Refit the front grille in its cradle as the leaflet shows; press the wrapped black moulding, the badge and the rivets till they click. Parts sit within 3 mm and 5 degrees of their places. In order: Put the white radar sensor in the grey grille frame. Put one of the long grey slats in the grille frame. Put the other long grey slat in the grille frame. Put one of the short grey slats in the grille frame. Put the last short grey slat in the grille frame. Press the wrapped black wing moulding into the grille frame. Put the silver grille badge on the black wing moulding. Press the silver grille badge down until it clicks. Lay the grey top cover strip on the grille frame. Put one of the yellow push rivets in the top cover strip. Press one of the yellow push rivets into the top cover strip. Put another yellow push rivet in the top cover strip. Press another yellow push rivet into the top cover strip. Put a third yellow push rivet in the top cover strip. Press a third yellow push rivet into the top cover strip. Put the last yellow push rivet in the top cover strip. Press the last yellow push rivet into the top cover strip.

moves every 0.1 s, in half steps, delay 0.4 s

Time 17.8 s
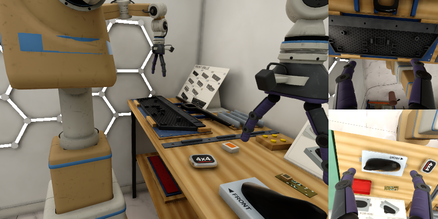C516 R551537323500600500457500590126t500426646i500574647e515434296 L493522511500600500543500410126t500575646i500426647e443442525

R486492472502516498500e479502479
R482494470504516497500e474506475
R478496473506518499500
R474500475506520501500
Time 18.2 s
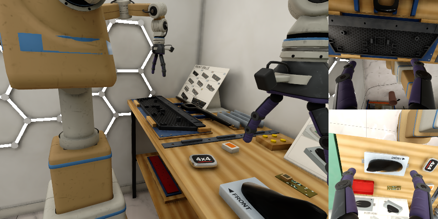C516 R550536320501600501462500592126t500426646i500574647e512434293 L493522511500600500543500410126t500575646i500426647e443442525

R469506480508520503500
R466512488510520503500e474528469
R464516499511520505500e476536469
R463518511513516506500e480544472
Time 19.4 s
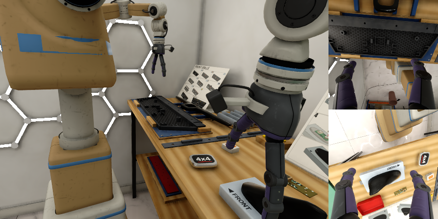C516 R534544320496597524497476597126t500426646i500574647e496454275 L493522511500600500543500410126t500575646i500426647e443442525

R481498569506484503500e539542523
R486492562504482501500e542534529
R489488554500480500500e547518532
R492486543496480499500e547498534
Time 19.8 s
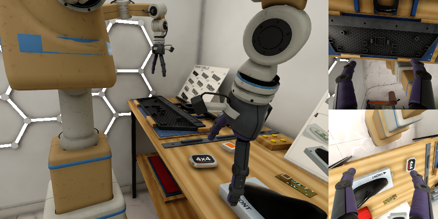C516 R528547336488594533494467594126t500426646i500574647e502464277 L493522511500600500543500410126t500575646i500426647e443442525

R497482535491482495500e547480536
R501478526489482493500e546474538
R506478513489482491500e537472535 Le504502497
R509476505487484490500e532468530
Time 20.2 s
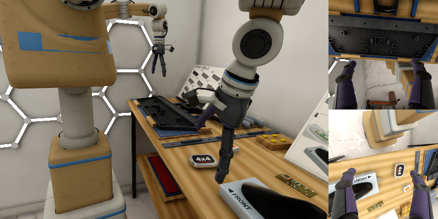C516 R526547347483593533484465592126t500426646i500574647e508468282 L494522511500600500543500410126t500575646i500426647e443442525

R512476498484488488500e528464530
R515476494484490488500e524462529
R517476490484492488500e519464524
R517476488486492488500e513464522
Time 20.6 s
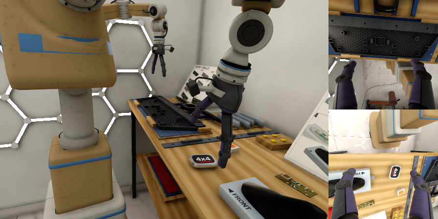C516 R527543352484596524470472591126t500426646i500574647e516464289 L493522511500600500543500410126t500575646i500426647e443442525

R514476486487494490500e511464521
R514478484487496492500e508466517
R512480486489498491500e506470513
R511484488491498493500e506480511
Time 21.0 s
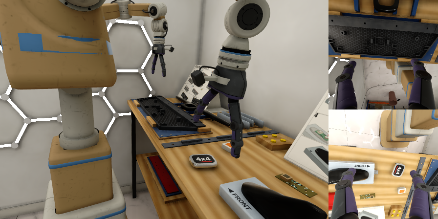C516 R531539351491599512461485591126t500426646i500574647e520456294 L493522511500600500543500410126t500575646i500426647e443442525

R505488491493498495500e505488509
R501490496e503490508
R500494498
hold
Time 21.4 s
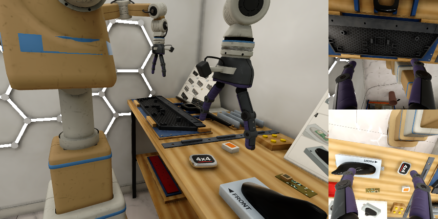C516 R534535347497600503457496590126t500426646i500574647e521449297 L493522511500600500543500410126t500575646i500426647e443443525

hold
hold
hold
R496496501
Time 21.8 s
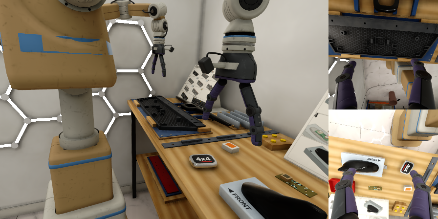C516 R536533346499600500456500590126t500426646i500574647e522447298 L493522511500600500543500410126t500575646i500426647e443443525

R494494499
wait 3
R484514498500504498500t500509500i500491500 L480506487e493498505
R469532494500508498500t500512500i500488500 L460516471e481494511
R454552490500508498500t500511500i500489500 L438526458e471486512
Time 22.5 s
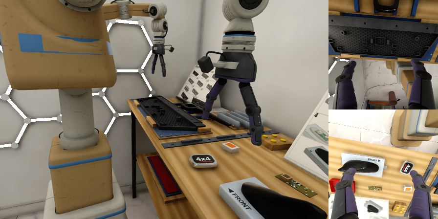C516 R535533346499600500457500590126t500426646i500574647e521447297 L493522511500600500543500410126t500575646i500426647e443442525

R448568491500506500500t500508499i500490499 L422534446e473486510
R457580496500502500500t500506500i500489500 L415536439e477496511
R474582501500496500500t500505500i500489500 L415538439e487510510
R488570504500492500500t500506500i500488500e513548510 L417540441
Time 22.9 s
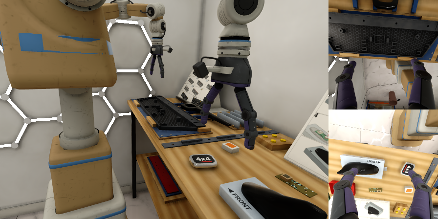C516 R533536345500600500459500591116t500433647i500566647e521449297 L490523509500600500543500410126t500575646i500426647e441442526

R494548503502492500500t500507500i500489500e507536505 L424536444
R496522501t500508500i500489500e504518503 L438526456
Rt500508500i500490500 L455516468
R498498500500500498500t500508500i500495500 L473510481
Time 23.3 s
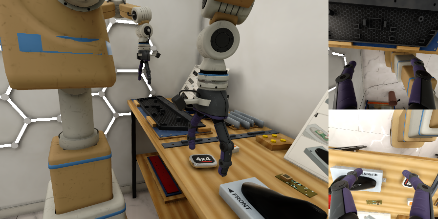C516 R525553344500600499460501592094t500443646i500553647e524457299 L474531497501600501543500410126t500575646i500426647e436441528

Rt500508500i500496500
Rt500508500
Rt500499500i500497500
Rt500509499i500482497
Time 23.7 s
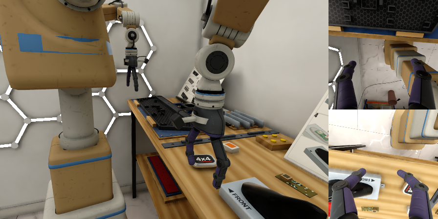C516 R524560345500600500457500590072t500452646i500540647e525462299 L461538487500600500543500410126t500575646i500426647e438444529

Rt500504500i500499500
Rt500513498i500487497 L498496500
Rt500499500i500508501 L496496501
hold
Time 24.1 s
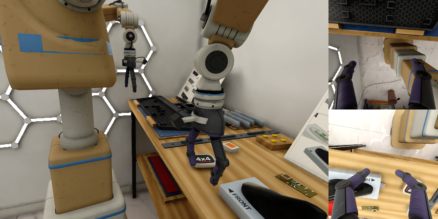C516 R524560345501600500457501590060t500459646i500536647e525462300 L460538486500600500543500410126t500575646i500426647e438444529

hold
hold
Ri500502500
B501500503
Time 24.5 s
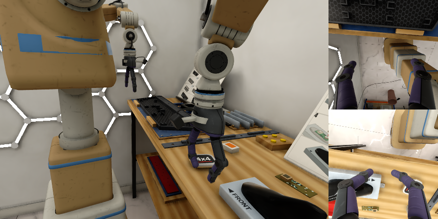C516 R524560345501600500457501590045t500467645i500529646e525462300 L460538486500600500543500410126t500575646i500426647e438444529

B502501510
B505502521
B507504532
B510505544
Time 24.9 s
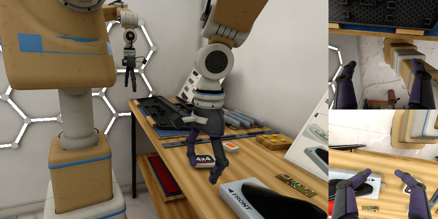C516 R524560345501600500457501590055t500464646i500535647e525462300 L459538486500600500543500410126t500575646i500426647e438444529

B512506553
B514507561
B515508568
B516509575
